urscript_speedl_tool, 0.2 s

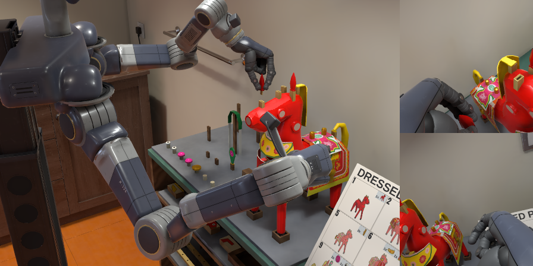R 186 494 878, -15 51 85, 96 -13 25, 20, tips 17 23 106, 17 72 107, 6 44 74, -10 40 66, -21 39 60. L 150 450 1208, 8 95 -31, -96 0 -26, 3, tips 15 -37 124, 24 -54 126, 6 -55 126, -10 -42 56, -22 -42 51. Base. Camera 832, -2 44 90, 100 4 0

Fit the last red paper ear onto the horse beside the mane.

speedl(in_tool([0.000, 0.000, 0.000, 0.00, 0.00, 0.00]), a=5) # right
rq_move(202) # right
set_thumb([0.000, 0.000, 0.000]) # right
set_index([0.000, 0.000, 0.000]) # right
set_middle([0.000, 0.000, 0.000]) # right
set_ring([0.000, 0.000, 0.000]) # right
set_little([0.000, 0.000, 0.000]) # right
speedl(in_tool([0.215, -0.037, -0.088, 0.01, 0.01, -0.02]), a=5) # left
rq_move(255) # left
set_thumb([0.000, 0.000, 0.000]) # left
set_index([0.000, 0.000, 0.000]) # left
set_middle([0.000, 0.000, 0.000]) # left
set_ring([0.000, 0.000, 0.000]) # left
set_little([0.000, 0.000, 0.000]) # left
set_base([0.000, 0.000, 0.00])
